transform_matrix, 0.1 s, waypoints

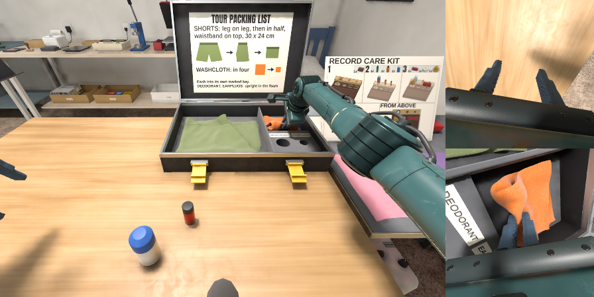R 760 -239 825, 48 1 -88, 88 -1 48, 11. L 333 382 939, 34 0 -94, -94 0 -34, 60. Base. Head 0 38. Camera 115 1 1210, 79 0 -62, 0 -100 0
right matrix: 0.002 0.876 0.482 0.760 1.000 -0.008 0.011 -0.239 0.013 0.482 -0.876 0.825; gripper: 0.011
left matrix: 0.002 -0.941 0.338 0.333 -1.000 -0.004 -0.005 0.382 0.006 -0.338 -0.941 0.939; gripper: 0.060
base: 0.000 0.000 0.000
head: 0.000 0.663

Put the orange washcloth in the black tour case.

right matrix: 0.010 0.884 0.467 0.758 1.000 -0.011 0.001 -0.240 0.006 0.466 -0.885 0.823; gripper: 0.006
left matrix: 0.002 -0.941 0.338 0.333 -1.000 -0.004 -0.005 0.381 0.006 -0.338 -0.941 0.940
head: 0.018 0.655
